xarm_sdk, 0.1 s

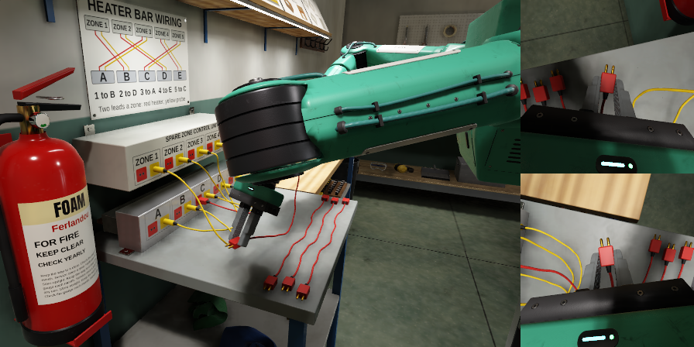R 551 -210 113, 19 -47 -86, -92 -38 0, 20. L 551 225 74, 20 46 -87, 92 -39 0, 20. Base. Camera 272 812 424, 35 -89 -30, -93 -38 3
right.set_servo_cartesian([550.5, -209.7, 112.7, -179.9, -30.3, -67.5])
right.set_gripper_position(153)
left.set_servo_cartesian([550.7, 225.1, 74.4, 179.9, -30.0, 66.9])
left.set_gripper_position(153)
base.move(0.0, 0.0, 0.0)

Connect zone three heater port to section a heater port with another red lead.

right.set_servo_cartesian([569.2, -182.6, 143.9, -180.0, -30.3, -58.5])
right.set_gripper_position(0)
left.set_servo_cartesian([572.3, 221.0, 96.6, 180.0, -30.0, 57.4])
left.set_gripper_position(0)
base.move(-0.1, 0.0, 0.0)
